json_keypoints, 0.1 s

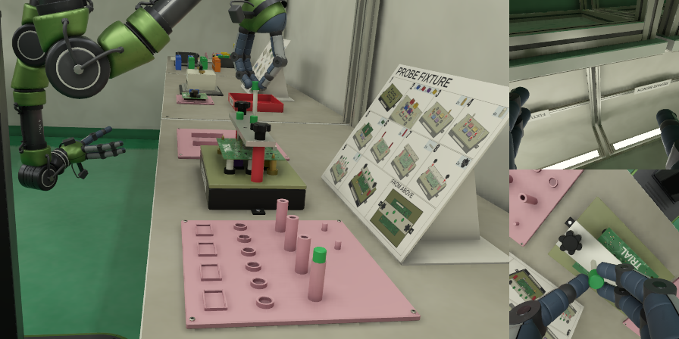R 468 -198 222, -2 1 -100, -75 66 2, 6, tips 0 -13 145, 12 11 147, -12 10 147. L 148 365 -28, 91 27 31, -33 94 13, 126, tips 0 75 145, 12 -74 147, -12 -74 147. Base. Camera 312 -1118 325, 17 95 -28, 99 -16 6
{"right": {"points": [470.6, -198.9, 342.2, 478.2, -206.2, 221.9, 458.7, -188.9, 222.5], "thumb": [0.0, -12.7, 145.0], "index": [11.5, 11.4, 146.5], "middle": [-11.5, 9.6, 146.7]}, "left": {"points": [38.6, 332.2, -65.0, 124.3, 433.4, -18.5, 171.8, 296.6, -38.1], "thumb": [0.0, 75.1, 145.5], "index": [11.5, -74.0, 146.6], "middle": [-11.5, -74.0, 146.6]}, "base": [0.0, 0.0, 0.000]}

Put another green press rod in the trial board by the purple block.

{"right": {"points": [467.2, -152.8, 324.0, 472.1, -157.5, 203.8, 456.9, -144.6, 204.3], "thumb": [0.0, -7.7, 143.1], "index": [11.5, 8.3, 145.2], "middle": [-11.5, 5.6, 145.5]}, "left": {"points": [38.7, 332.1, -64.9, 124.4, 433.2, -18.4, 171.9, 296.4, -38.0], "thumb": [0.0, 75.2, 145.4], "index": [11.5, -74.1, 146.5], "middle": [-11.5, -74.1, 146.5]}, "base": [-0.2, 0.1, 0.000]}
